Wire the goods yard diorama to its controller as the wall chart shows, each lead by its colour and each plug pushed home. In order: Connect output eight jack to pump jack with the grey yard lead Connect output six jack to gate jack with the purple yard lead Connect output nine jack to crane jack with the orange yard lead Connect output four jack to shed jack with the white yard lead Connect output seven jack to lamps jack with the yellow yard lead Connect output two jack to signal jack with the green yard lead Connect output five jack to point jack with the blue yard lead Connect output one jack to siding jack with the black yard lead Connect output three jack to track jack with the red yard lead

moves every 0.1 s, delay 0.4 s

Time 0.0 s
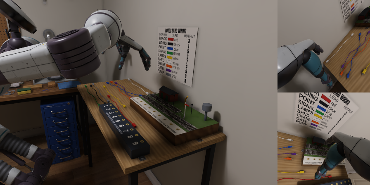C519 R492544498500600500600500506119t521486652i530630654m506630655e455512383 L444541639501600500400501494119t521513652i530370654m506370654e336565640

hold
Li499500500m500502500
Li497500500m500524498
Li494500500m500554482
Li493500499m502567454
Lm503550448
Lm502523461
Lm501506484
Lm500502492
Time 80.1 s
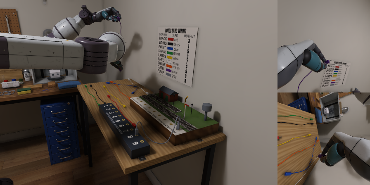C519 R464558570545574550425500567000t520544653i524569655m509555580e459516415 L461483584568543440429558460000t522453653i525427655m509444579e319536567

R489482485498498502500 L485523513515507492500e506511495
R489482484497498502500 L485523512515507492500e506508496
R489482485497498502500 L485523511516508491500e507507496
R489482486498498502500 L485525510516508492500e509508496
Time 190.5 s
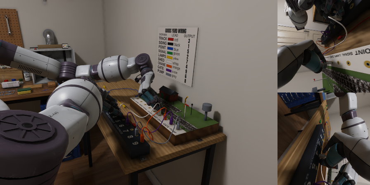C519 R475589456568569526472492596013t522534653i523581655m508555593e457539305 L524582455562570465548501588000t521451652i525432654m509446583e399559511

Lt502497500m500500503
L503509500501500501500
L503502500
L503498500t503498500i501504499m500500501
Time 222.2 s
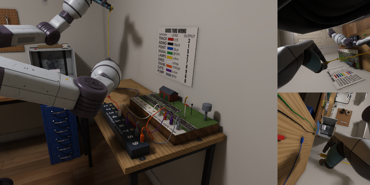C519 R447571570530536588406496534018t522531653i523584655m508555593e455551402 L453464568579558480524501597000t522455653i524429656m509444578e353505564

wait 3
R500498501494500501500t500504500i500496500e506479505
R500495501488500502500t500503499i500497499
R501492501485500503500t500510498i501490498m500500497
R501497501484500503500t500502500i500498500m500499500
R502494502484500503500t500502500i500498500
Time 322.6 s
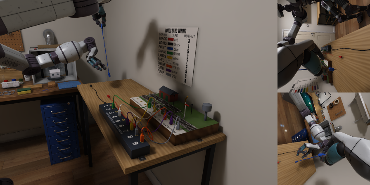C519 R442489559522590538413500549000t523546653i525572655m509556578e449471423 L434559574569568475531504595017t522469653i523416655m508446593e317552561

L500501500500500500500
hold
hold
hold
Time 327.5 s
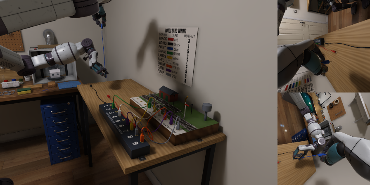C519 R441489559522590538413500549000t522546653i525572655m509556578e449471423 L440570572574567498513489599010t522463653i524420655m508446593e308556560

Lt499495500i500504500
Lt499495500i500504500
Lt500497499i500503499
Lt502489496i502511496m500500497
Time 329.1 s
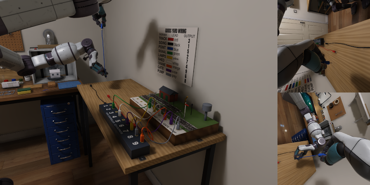C519 R441490559522590538413500549000t523546653i525572655m509556578e451471420 L440569572574567498513490599000t520454653i524428654m508446583e308556560

R505530453501502499500e524515446 L517470498500503502500t505479493m500499498
R505530453501502499500e521517446 L517471497500503502500
R506529453502502500500e518515448 L518470495500504502500
R508529453502502500500e514515448 L519470494500504502500
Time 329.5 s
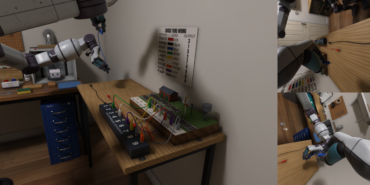C519 R444500543524589540414501551000t523546653i525572655m509556578e463474399 L445559571573568494517491598000t520454653i524428654m508445580e319551561

R508529453501502499500e511516450 L520471493500503502500
R508528453501501499500e508514449 L522471492500503502500
R508529454501502499500e505514450 L522472491500504502500
R510528453502502499500e503516447 L523472489500504502500
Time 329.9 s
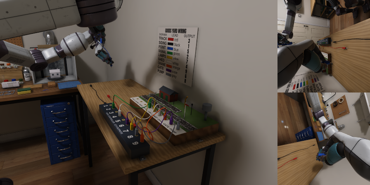C519 R446513523527587542416501554000t523546653i525572655m509556578e471481376 L453547570570570490522492597000t521454653i524428654m509444578e333546562

R510525453502502499500e500515449 L525471486500504502500
R511528453501502499500e498517450 L527477478500504503500t503479492
R512520456502502499500e495514451 L530472470500504501500
R512521459501502499500e494516455 L529478462500504502500
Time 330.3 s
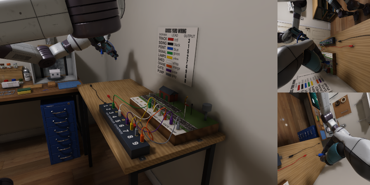C519 R450524503531585543417501556000t523546653i525572655m509556578e474487354 L462534566568572485528493596000t521454653i524428654m509444578e348537560

R512516464501502499500e493513460 L528479458500503502500
R511513468501502499500e492510465 L526481457500502501500
R510513470501502500500e491510467 L525484456500503501500
R511512472501502499500e490508468 L524482455500503501500
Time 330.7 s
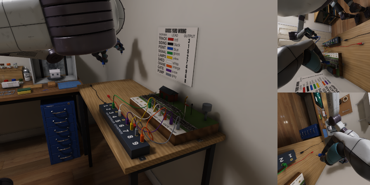C519 R455535484533583545419501559000t523546653i525572655m509556578e472494333 L474524556564574480534495594000t520454653i524428654m509444578e364531556

R511513472e490508470 L524485453499503501500
R511512473501501499500e489507470 L524486452499502501500
R511512474501502500500 L524487452499503501500
R512511475501502499500 L523485453500503501500
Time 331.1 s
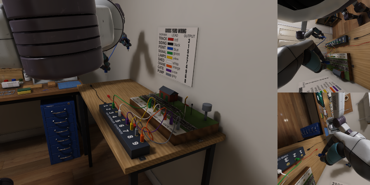C519 R460540470536581546421500561000t523546653i525572655m509556578e469498318 L485515537561576478539496592000t520454653i524428654m509444578e377527549

R512512475501502499500 L523487453500503501500
R512515476502502499500 L523487452499503501500
R514517477502503498500 L521489454499504502500e525487476
R515524480503507498500e487508478 L515499465498504502500
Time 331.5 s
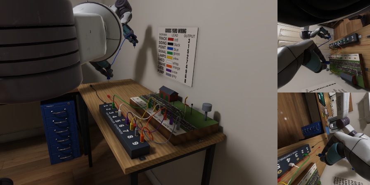C519 R465545459538580546423500563000t523546653i525572655m509556578e464502306 L495509516559577475542497591000t520454653i524428654m509444578e389523540

R515528484504510498500e487507478 L509511480497503501500
R511527491503512499500 L503532494496502500500
R507521496502512499500 L500547502496500499500
R505516499502511499500 L499556505496499499500
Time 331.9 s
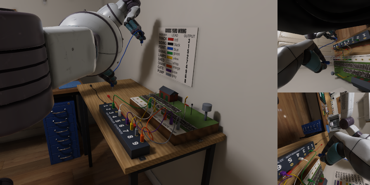C519 R471552449542578547425500567000t523546653i525572655m509556578e458506295 L505505497555578471547499588000t520454653i524428654m509444578e400518530

R504514499502509499500 L498555504496500499500
R503513498502508500500 L498554502497500500500e485533503
R503512498503508500500 L498555502497500500500e485530502
R503512499502509499500 L498555503497500500500e485530500
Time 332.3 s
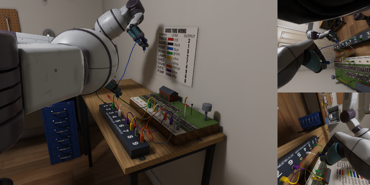C519 R476563445550575542438498578000t523546653i525572655m509556578e456509291 L506520494555577466548504587000t520454653i524428654m509444578e397531530

R503512500502509499500 L498555503497500500500
R502513501502509499500 L499555503497499500500
R502514501503510499500 L499553502497499499500
R502516501503513499500 L501548497497500499500
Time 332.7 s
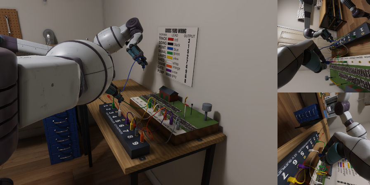C519 R478568444555574538448495585000t523546653i525572655m509556578e455513290 L505543495555575463549508587000t520454653i524428654m509444578e390545530

R503516501503514499500 L503541491
R503513502502510499500 L507530485e501510491
R502511501501505499500 L508520483
R501508501 L507512484
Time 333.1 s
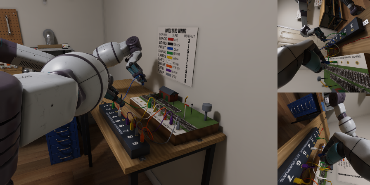C519 R479574444561572532461493592000t523546653i525572655m509556578e454522291 L505566496556573460548511587000t520454653i524428654m509444578e386557528

R500506501 L506509487
R500503501 L504504492
hold
hold
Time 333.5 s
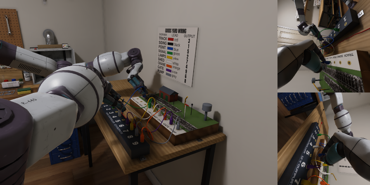C519 R481579444565571526472491596000t523546653i525572655m509556578e453529293 L508578489556572459548512587000t520454653i524428654m509444578e387561524

hold
hold
R501506499501500501500e500499500 L499502499499499501500
R502512500 L498504499
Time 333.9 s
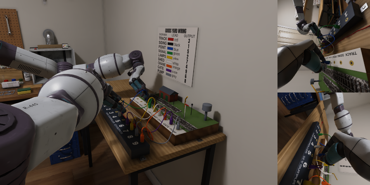C519 R480580445565571526472491596000t523546653i525572655m509556578e453530293 L509579487556572459548512587000t520454653i524428654m509444578e388561522

R502511500500500501500 L498506500499500501500
R501506500t501521492 L500504500
R500505500 L500505500
R500506500 L500506500
R500506500 L500506500
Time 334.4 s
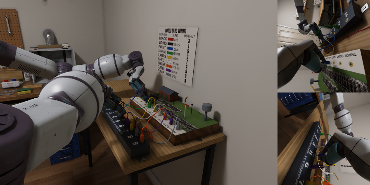C519 R481584445565572527472490596000t523546653i525572655m509556578e453530293 L509581486555572459547513587000t520454653i524428654m509444578e387562522

R500505499 L501504500
L500503500
R501504499
hold
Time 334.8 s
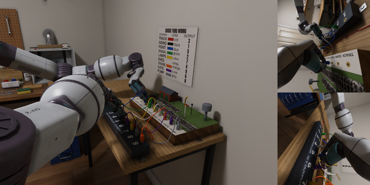C519 R481586445564572526472490596000t520546653i525572655m509556578e453531293 L509583486555572458548514587000t520454653i524428654m509444578e387563522

hold
hold
R501501500 L501502500
R501497500
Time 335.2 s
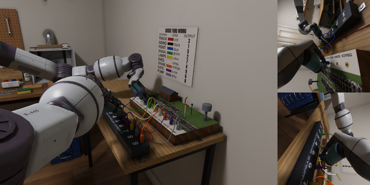C519 R481586445565572527472489595000t519547652i525572655m509556578e453532293 L508583486555572458548514587000t519454653i524428654m509444578e387563522

R501492500
R501488500
R500491500
R500497500
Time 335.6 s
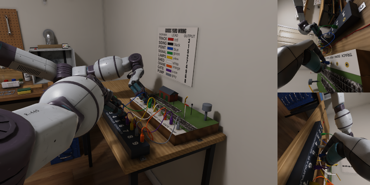C519 R481586445564572526472490596000t520547652i525572655m509556578e453531293 L509583486555572458548514587000t519454653i524428654m509444578e387563522

hold
hold
hold
R501503499506500503500
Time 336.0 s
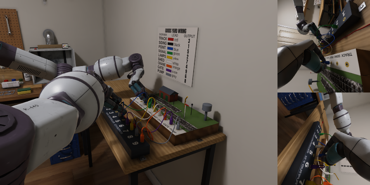C519 R481582445564572526472490596000t520547652i525572655m509556578e453530293 L509583486555572458548514587000t519454653i524428654m509444578e387563522

R501506498511500506500
R501508498509500505500
R500506499
R500506500
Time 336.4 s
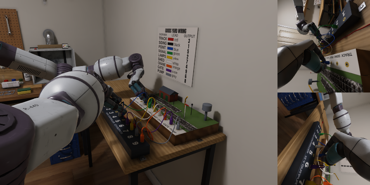C519 R481582445564572527472489595000t520547652i525572655m509556578e453530292 L509583486555572458548514587000t519454653i524428654m509444578e387563522

R500506501
R501506500
R501505499
hold
